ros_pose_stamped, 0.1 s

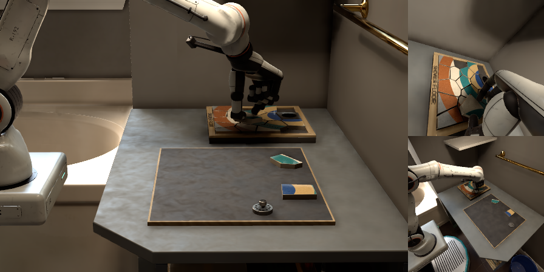R 665 147 60, 1 -1 -100, 61 79 0, 22, tips 24 38 155, 24 97 157, 9 64 89, -14 60 80, -31 60 72. Base. Camera 520 -1418 535, 2 95 -32, 100 -2 0
pose: {position: {x: 0.6648, y: 0.1474, z: 0.0597}, orientation: {x: 0.325, y: 0.946, z: -0.004, w: 0.005}}
gripper: {position: 0.0216}
thumb: {thumb_x: 0.0239, thumb_y: 0.0377, thumb_z: 0.1550}
index: {index_x: 0.0237, index_y: 0.0969, index_z: 0.1569}
middle: {middle_x: 0.0091, middle_y: 0.0642, middle_z: 0.0889}
ring: {ring_x: -0.0139, ring_y: 0.0600, ring_z: 0.0796}
little: {little_x: -0.0311, little_y: 0.0597, little_z: 0.0725}
base: {forward: 0.0000, left: 0.0000, turn_left: 0.000}

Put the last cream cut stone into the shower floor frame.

pose: {position: {x: 0.6682, y: 0.2168, z: 0.0592}, orientation: {x: 0.173, y: 0.985, z: 0.004, w: 0.001}}
gripper: {position: 0.0063}
thumb: {thumb_x: 0.0248, thumb_y: 0.0511, thumb_z: 0.1503}
index: {index_x: 0.0257, index_y: 0.0830, index_z: 0.1514}
middle: {middle_x: 0.0091, middle_y: 0.0642, middle_z: 0.0888}
ring: {ring_x: -0.0143, ring_y: 0.0595, ring_z: 0.0800}
little: {little_x: -0.0306, little_y: 0.0597, little_z: 0.0725}
base: {forward: -0.0002, left: 0.0002, turn_left: 0.000}
